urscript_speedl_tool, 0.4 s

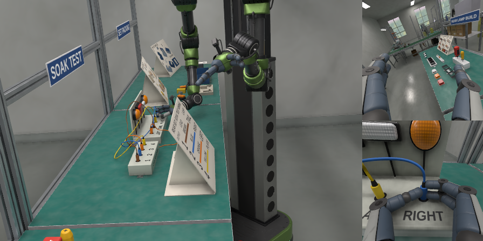R -203 698 2185, -98 18 6, 4 -12 99, 4, tips 0 -8 125, 12 13 130, -12 12 130. L 96 278 1247, -23 7 -97, -87 43 24, 126, tips 0 75 145, 12 -74 147, -12 -74 147. Base. Camera 1556, -3 32 95, 100 9 0

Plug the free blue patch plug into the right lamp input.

speedl(in_tool([0.007, 0.000, -0.002, 0.00, 0.00, 0.00]), a=5) # right
rq_move(255) # right
set_thumb([0.000, 0.000, 0.000]) # right
set_index([0.000, 0.000, 0.000]) # right
set_middle([0.000, 0.000, 0.000]) # right
speedl(in_tool([-0.002, -0.003, 0.001, 0.00, 0.00, 0.00]), a=5) # left
rq_move(0) # left
set_thumb([0.000, 0.000, 0.000]) # left
set_index([0.000, 0.000, 0.000]) # left
set_middle([0.000, 0.000, 0.000]) # left
set_base([0.000, 0.000, 0.000])
